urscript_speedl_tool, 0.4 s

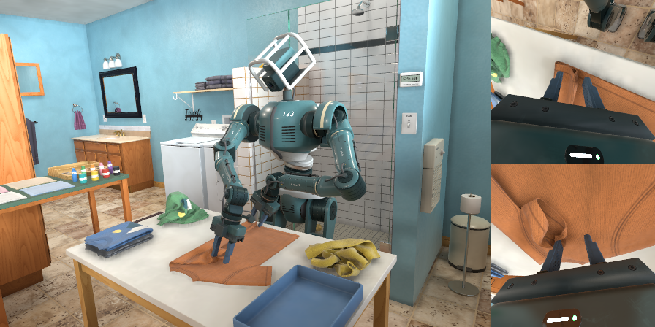R -109 510 1003, -31 95 -8, 75 19 -63, 42. L 17 509 1304, -39 87 31, 67 50 -55, 38. Base. Camera 1382, -1 20 98, 100 5 0

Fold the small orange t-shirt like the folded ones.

speedl(in_tool([0.001, 0.004, 0.004, -0.07, -0.08, 0.02]), a=5) # right
rq_move(158) # right
speedl(in_tool([0.000, 0.008, 0.003, -0.24, 0.00, 0.00]), a=5) # left
rq_move(166) # left
set_base([0.000, 0.000, 0.000])
